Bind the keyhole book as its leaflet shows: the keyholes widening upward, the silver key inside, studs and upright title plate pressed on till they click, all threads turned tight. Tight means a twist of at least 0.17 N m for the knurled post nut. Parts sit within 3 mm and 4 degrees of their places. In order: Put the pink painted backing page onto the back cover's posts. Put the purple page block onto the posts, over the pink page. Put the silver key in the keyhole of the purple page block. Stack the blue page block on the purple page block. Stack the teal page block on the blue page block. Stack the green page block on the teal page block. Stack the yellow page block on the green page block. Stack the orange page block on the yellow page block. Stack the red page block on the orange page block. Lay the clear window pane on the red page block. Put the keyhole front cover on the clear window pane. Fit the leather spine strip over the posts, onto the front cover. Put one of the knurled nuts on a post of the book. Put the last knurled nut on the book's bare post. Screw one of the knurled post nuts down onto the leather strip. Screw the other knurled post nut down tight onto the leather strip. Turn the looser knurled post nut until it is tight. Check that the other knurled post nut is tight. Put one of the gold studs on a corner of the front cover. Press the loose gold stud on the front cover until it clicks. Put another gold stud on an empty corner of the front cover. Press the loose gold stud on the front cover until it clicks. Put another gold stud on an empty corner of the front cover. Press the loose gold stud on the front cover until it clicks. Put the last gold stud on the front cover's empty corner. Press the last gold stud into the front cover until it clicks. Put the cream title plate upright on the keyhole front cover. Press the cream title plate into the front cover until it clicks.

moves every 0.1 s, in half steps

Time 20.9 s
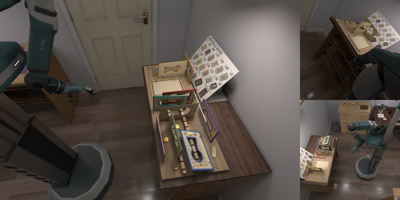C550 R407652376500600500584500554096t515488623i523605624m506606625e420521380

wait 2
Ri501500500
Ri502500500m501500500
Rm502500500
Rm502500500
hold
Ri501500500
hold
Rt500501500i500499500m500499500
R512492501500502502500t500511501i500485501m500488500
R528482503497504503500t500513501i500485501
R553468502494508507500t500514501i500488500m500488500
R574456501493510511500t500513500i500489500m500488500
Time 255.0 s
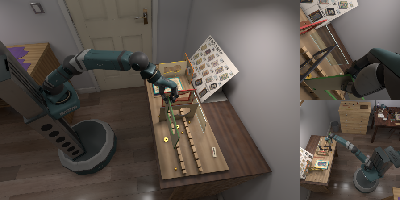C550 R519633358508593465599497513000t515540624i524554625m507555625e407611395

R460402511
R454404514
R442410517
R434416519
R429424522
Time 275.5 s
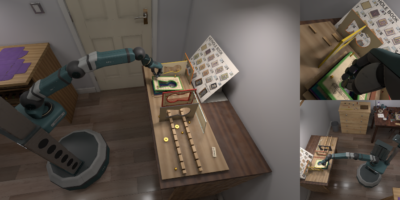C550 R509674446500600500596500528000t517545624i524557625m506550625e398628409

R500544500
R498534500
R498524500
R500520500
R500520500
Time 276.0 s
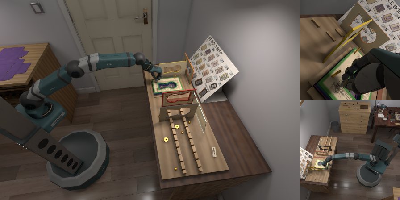C550 R509682446500600500596500528000t517545624i524557625m506550625e397628409

R500518500
R500516500
R500518500
R500518500
hold
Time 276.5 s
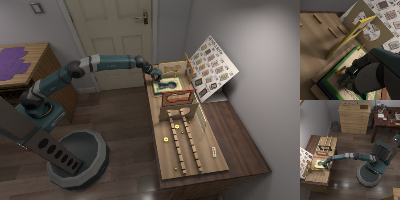C550 R509686446500600500596500528000t517545624i524557625m506550625e398628409

R500502500
hold
hold
R500480500
R500460500
R498446500
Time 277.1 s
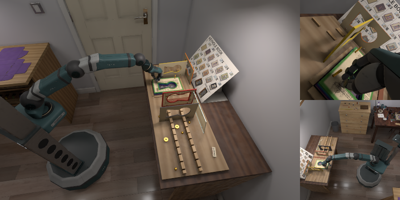C550 R509681446500600500596500528000t517545624i524557625m506550625e398628409

R500442500
R500446500
R500458500
R500476500
hold
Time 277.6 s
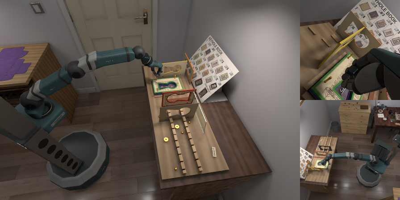C550 R509670446500600500596500528000t517545624i524557625m506550625e398628409

hold
R506494483497498497500
R514484460493496496500t499497500i500502500m500502500
R520474435489494493500t498490500i500505500m500509500
R523470419488494491500t498486501i500507501m500514501
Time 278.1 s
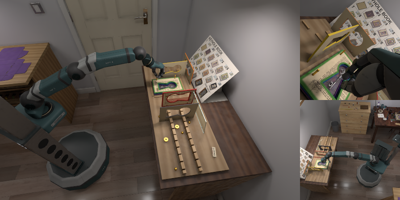C550 R512666436504600495595498532004t516539624i524560625m506555625e399629406

R524466409486494490500t499488501m500512501
R523464403484492490500m500506500
R522466400483492492500i500501500
R518464399483492492500
R516470399481494491500
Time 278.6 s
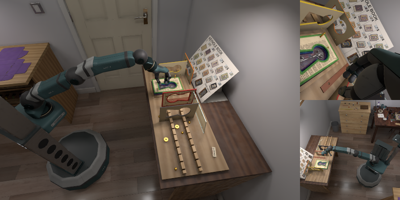C550 R518657410513597480592495538019t515530625i524564626m506564625e401629397

R516470399482494490500
R514474397482494488500
R514478397480494487500
R512478396480494487500
R510480396480496487500
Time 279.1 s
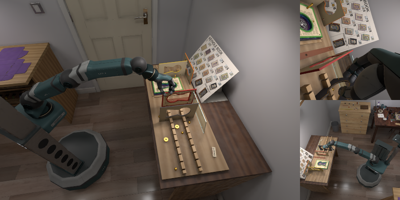C550 R523651382525590465589492544019t515530625i524564626m506564625e399625387

R507480393478496487500
R503482394478496489500
R502482396478496489500
R500482395476498490500
R496480394476498490500
